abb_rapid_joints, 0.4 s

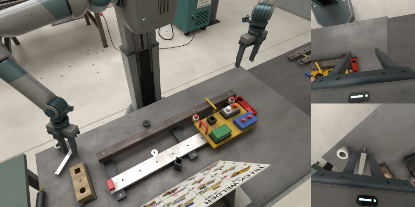R joints 36 91 -87 114 -138 44 -83, 337 -617 21, 17 -20 -97, 73 68 -1, 42. L joints 89 70 -109 131 76 -75 60, 424 359 179, 0 0 -100, 5 100 0, 90. Torso joints 830. Base. Camera 926 -448 835, -58 30 -76, 51 86 -5
T_ROB_R: MoveAbsJ [35.5,90.6,-86.8,113.8,-138.1,44.3,-82.6], vmax, fine, tool0;
T_ROB_R: g_MoveTo 42.2;
T_ROB_L: MoveAbsJ [88.8,70.4,-108.9,131.0,76.1,-75.1,59.8], vmax, fine, tool0;
T_ROB_L: g_MoveTo 89.8;
Set_torso [830.0];
Set_base [0.0,0.0,0.0];

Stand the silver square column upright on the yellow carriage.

T_ROB_R: MoveAbsJ [35.3,90.5,-86.9,113.5,-138.6,43.5,-82.2], vmax, fine, tool0;
T_ROB_R: g_MoveTo 2.2;
Set_base [-0.1,0.0,0.0];
